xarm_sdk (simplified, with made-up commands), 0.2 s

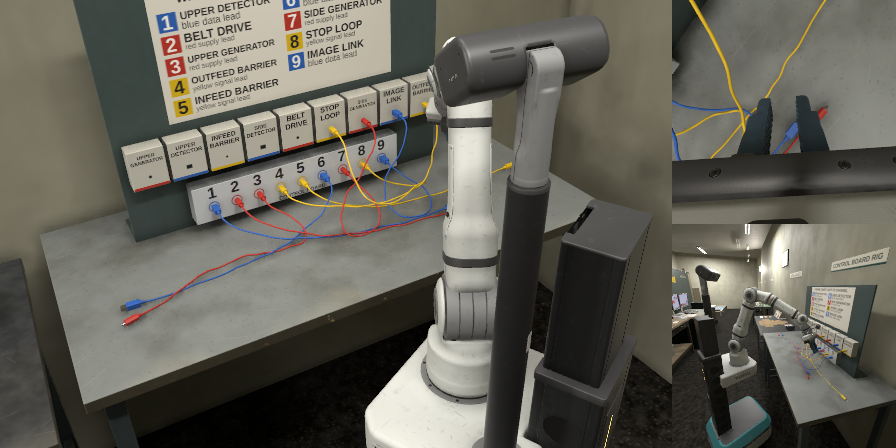R 359 -517 188, 12 -49 -87, -97 -23 0, 21. Base. Camera -336 871 936, 52 -66 -54, -81 -59 -6
arm.set_servo_cartesian([359.5, -517.3, 187.6, -179.9, -30.0, -76.8])
arm.set_gripper_position(161)
base.move(0.0, 0.0, 0.0)

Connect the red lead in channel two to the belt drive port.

arm.set_servo_cartesian([349.1, -504.0, 161.4, -179.9, -30.0, -86.8])
base.move(-0.1, 0.0, 0.0)
